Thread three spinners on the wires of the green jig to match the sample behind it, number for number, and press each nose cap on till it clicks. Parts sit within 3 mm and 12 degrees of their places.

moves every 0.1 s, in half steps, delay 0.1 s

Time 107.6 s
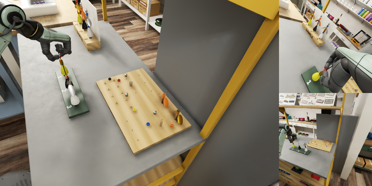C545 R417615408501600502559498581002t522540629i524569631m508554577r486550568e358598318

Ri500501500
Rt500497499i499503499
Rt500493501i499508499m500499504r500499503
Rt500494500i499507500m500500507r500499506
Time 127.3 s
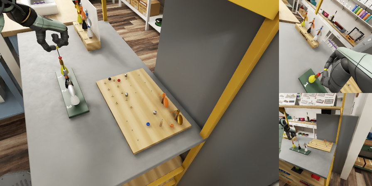C545 R417605408501600501567498574000t522542628i525568630m508554576r486552567e360597323

R500542500t500502499i500498499
R500532500t500499500i500501500
R500518500
R500508500t500499500i500501500
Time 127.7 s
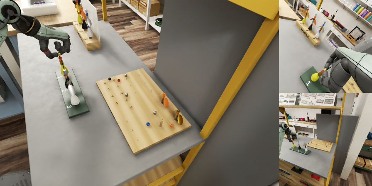C545 R417612408501600501567499574002t522540629i524569630m508554576r486552567e358598320

R500502500i500501500
Rt500497500i499503500
Rt500494500i499508499m500499504r500498503
Ri499507500m500498508r500497507
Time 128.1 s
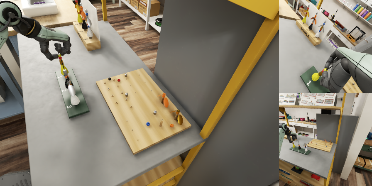C545 R417612408501600501567498574005t522538628i524571630m508554576r486552567e357598320

Rt500498500m500498509r500497508
R500498500t500501500m500499508r500498507
R500488500m500500506r500499505
R500472500r500500504
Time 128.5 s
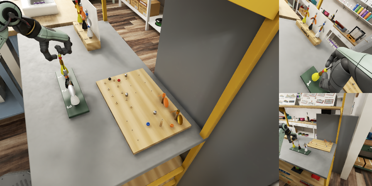C545 R417611408501600501567498574010t522536628i523577630m508552588r487548577e358598320

R500448500
R502428499
R506410500500496500500
R516404498500492500500
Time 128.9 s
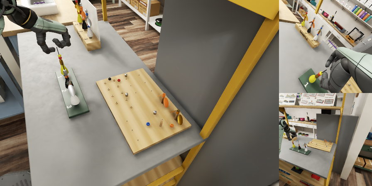C545 R418596408502600502566498575010t522536628i523577630m508552589r486548580e363595327

R544420497500484500500
R568448495498476501500
R585492494499470503500
R591528494501466502500
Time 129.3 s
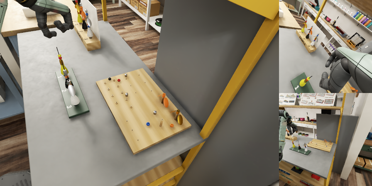C545 R428585407502600502555498583010t522536628i523577630m508552589r486548580e376590334

R590552492500466500500
R586562491502468499500
R580568493502470499500
R578572494502470499500
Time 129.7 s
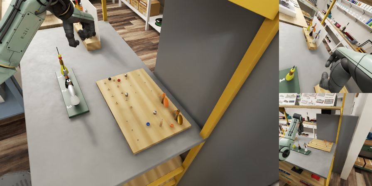C545 R450598405500600501529499596010t522536628i523577630m508552589r486548580e386586331

R575576495501472497500
R570580495501474497500
R560582496502478499500
R549582495502482499500
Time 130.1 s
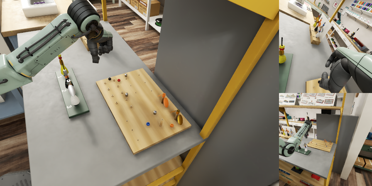C545 R464613404499600502511499599010t522536628i523577630m508552589r486548580e396581331

R531576498501488497500
R515564499501494497500
R504546501
R500530500
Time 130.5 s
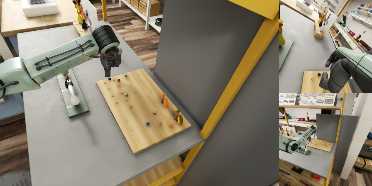C545 R470628404499600502503498600010t522536628i523577630m508552589r486548580e399579331

R500516500
hold
hold
hold
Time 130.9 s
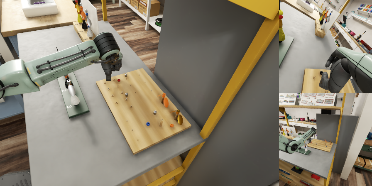C545 R470631404500600502503498600010t522536628i523577630m508552589r486548580e399580331

hold
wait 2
R498508501
R497518499
R497526499
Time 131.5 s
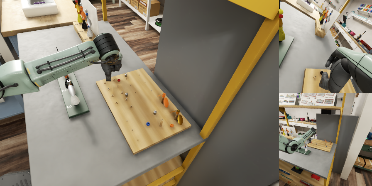C545 R470634404500600502503498600010t522536628i523577630m508552589r486548580e399580331

R500528500
R500524500
R500518500t500501500i500498500
R500510500t500504500i500495500
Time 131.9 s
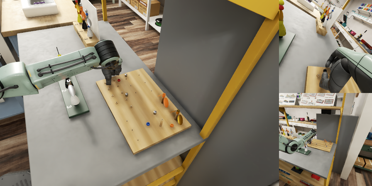C545 R470639404500600502503498600009t522536628i523576630m508552589r486548580e399580331

R500506500i501495500
Ri501495500
Rt500502500i501495500
Ri500495500
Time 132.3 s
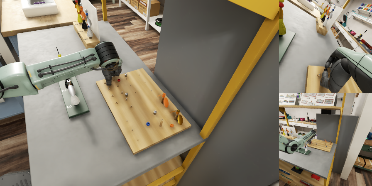C545 R470639404500600502503498600002t522540629i525570630m508552589r486548580e399580331

Rt500502500i500495500
Rt500499500i499500500
Rt500501499i500498499m500500499r500500499
R500500500t501504498i501496498m500500496r500500496
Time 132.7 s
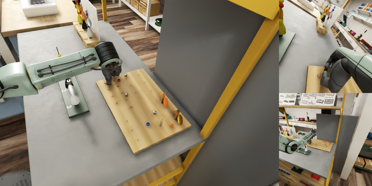C545 R470639404500600502503498600002t522540628i524569630m508552589r486548580e399580331

R500492500t501506497i501495497
R500478500m500500496r500500496
R497458499t501506498i501494498m500500496r500500497
R495440498500502500500m500500496r500500497
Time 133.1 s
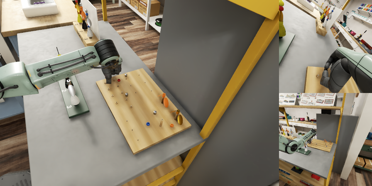C545 R470634404500600502503498600000t523541628i525568630m508552584r487549574e398580331

R483424493498506501500m500500496r500501497
R470416487498512501500t500507498m500500496r500501497
R457420481500516500500m500500496r500501497
R450428477501518502500
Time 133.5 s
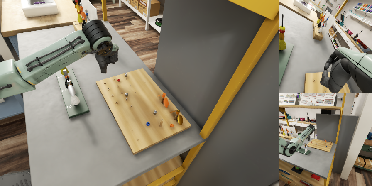C545 R462615400501600503513497599000t522542628i525567631m508552578r486550570e393584328

R443434476499520503500t501506497m500501498r500501497
R436434474499524503500
R431434471499528503500
R426436469498528501500
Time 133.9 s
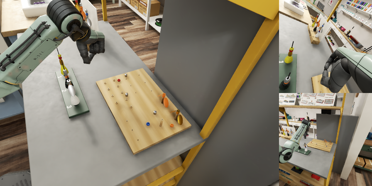C545 R450602395501600503530497595000t522542628i525567631m508553576r486551568e383590325

R420442466498530501500
R420454465499530503500
R429478468499526503500
R448512478499520503500
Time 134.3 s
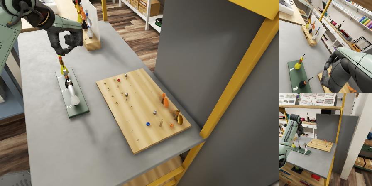C545 R432592387502600503551497586000t522542628i525567631m508553576r486551568e371595321

R468532488499512503500
R485532495
R496522499
R500510500498500501500
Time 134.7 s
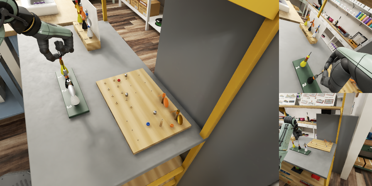C545 R429598386501600502554498584000t522542628i525567631m508553576r486551568e364597316

hold
R500500500
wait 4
R500502500
R498506501
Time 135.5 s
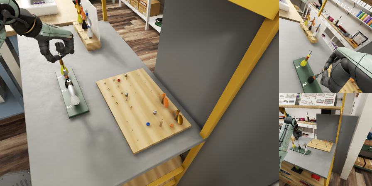C545 R429599386501600501554498584000t522542628i525567631m508553576r486551568e364597316

R498512501
R500514500
R500516500
R500520500
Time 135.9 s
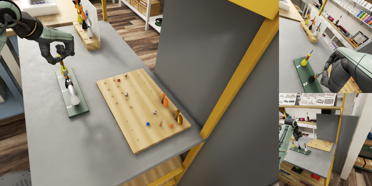C545 R429602386501600501554498584000t522542628i525567631m508553576r486551568e363598315

R500532500
R500542500t501504498i501495497r500501500
R500540500t500501499i500498499
R499532498t500499500i500501500r500499500
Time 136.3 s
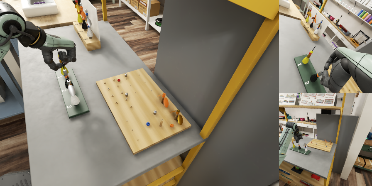C545 R429610386501600501554499584001t522541628i525567631m508553576r486551568e359599312

R500518500r500499500
R500508500i500501500
Rt500499500i500501500
Rt500497500i500503500
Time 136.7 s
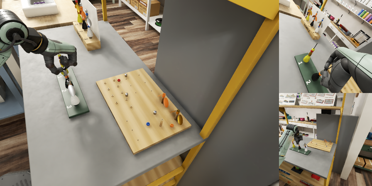C545 R429612386501600501554498584002t522540628i524569631m508553576r486550568e357599311

Rt500493500i499509499m500499504r500499503
Rt500494500i499507499m500500507r500499506
Rt500498500i499504500m500500507r500499509
R500498500t500501500m499500507r500499507
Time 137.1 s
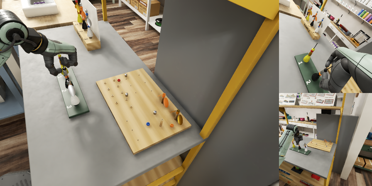C545 R429612386501600501554498584012t522534628i524577630m508553583r487549574e357599311

R500488500m499499506r500499505
R500472500r500500503
R500448500r500500502
R502428499500502500500m500501501
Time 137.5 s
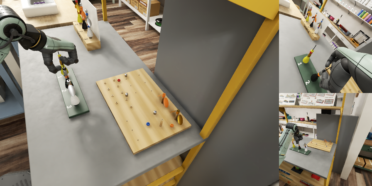C545 R429606386501600501554498584010t522536628i523577631m508552588r487548579e360598313

R513412495
R529408492500504500500
R554422483501508502500m500500501
R578444475501512502500
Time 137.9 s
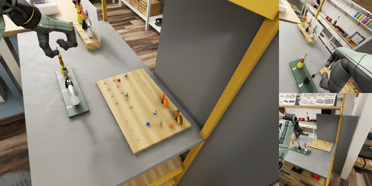C545 R435588384502600502558497582010t522536628i523577631m508553589r487548579e373594321

R593468470500514500500
R598490466499516498500
R600506465499516498500
R599516468501516497500
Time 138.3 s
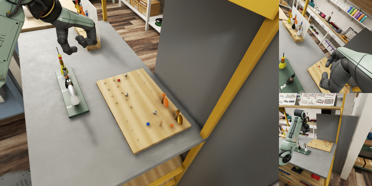C545 R456584376501600502566498575010t522536628i523577631m508552590r487548579e386589322

R599522468501516497500
R599526468501516497500
R597530468501516497500
R596532466501514496500
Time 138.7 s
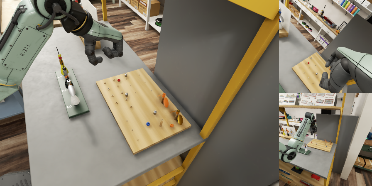C545 R481590369502600503576497565010t522536628i523577631m508552590r487548579e394586320

R594534467501514496500
R595534469501516496500
R595536469499516496500
R595538469501516496500
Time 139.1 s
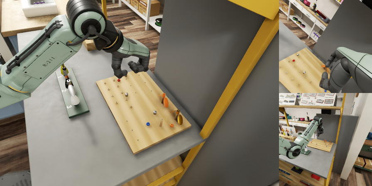C545 R502598362503600502582497557010t522536628i523577631m508552590r487548579e403580318

R593538470501516496500
R593538470501516496500
R591540470501514496500
R589542471501514496500
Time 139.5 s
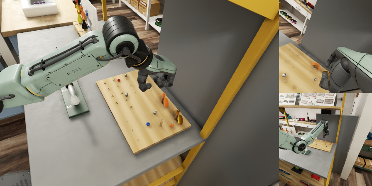C545 R522606355503600502588496547010t522536628i523577631m508552590r487548579e413572317

R580540474501514496500
R571538477501512496500
R559540480501510496500
R548544485501508496500
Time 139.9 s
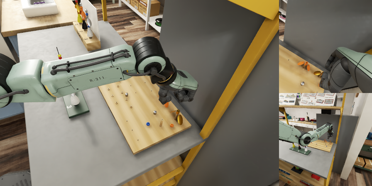C545 R536614350504600503591495540010t522536628i523577631m508552590r487548580e423562316

R531542491499506496500
R514532497
R502522499
hold
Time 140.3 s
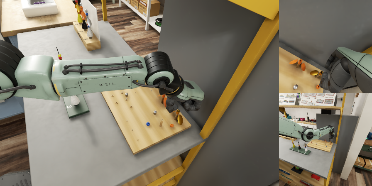C545 R540621349505600502592495538010t522536628i523577631m508552590r487548579e427557316

hold
hold
R501502502
hold
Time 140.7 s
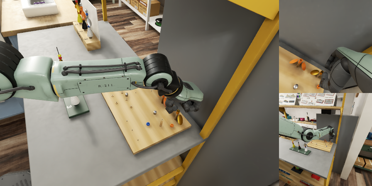C545 R540621349506600502592494538010t522536628i523577631m508552590r487548580e427557316

hold
hold
R500508500
R500518500
R500526500
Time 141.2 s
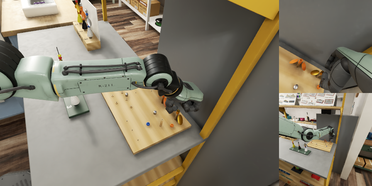C545 R540623349505600502592494538010t522536628i523577631m508552590r487548579e427557317

R500528500
R500524500
R500516500t500501501i500498500
R498510501t501504500i501495500
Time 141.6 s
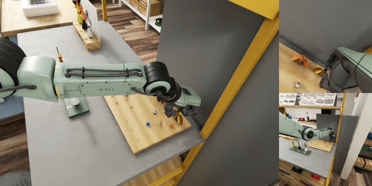C545 R540628349505600502592494538009t522536629i523577631m508552590r487548580e428555317

R500506500i501495500
Rt500504500i501495500
Ri501495500
Ri500495500
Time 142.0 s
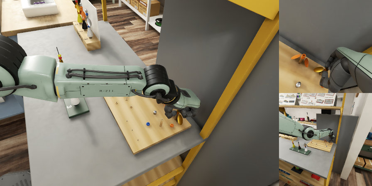C545 R540629349506600502592494538002t522540629i525570631m508552590r487548579e429555317

Rt500503500i500495500
Rt500500499i500499499
Rt501502498i501497498m500500498r500500498
R500498500t501504497i501495496m500500496r500500496
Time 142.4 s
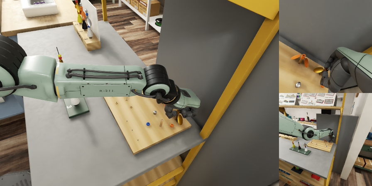C545 R540629349506600502592494538001t522540629i525569631m508552590r487548579e429555317

R500490500
R498476501t501506498i501494497m500500496r500500496
R498458501i501495498m500500496r500500497
R494444502m500500496r500500497
